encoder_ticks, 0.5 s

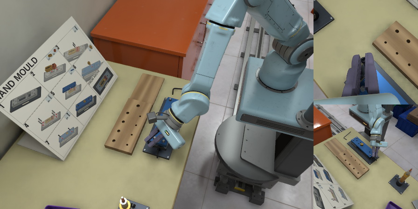R joints -40 42 19 114 40 -35 141, 444 482 832, 55 54 -63, 80 -57 21, 8. Torso joints 429. Camera 289 852 1520, 21 -58 -79, -95 -33 -1
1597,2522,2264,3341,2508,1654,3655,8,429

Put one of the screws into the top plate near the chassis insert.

1668,2567,2380,3473,2575,1190,3958,0,429
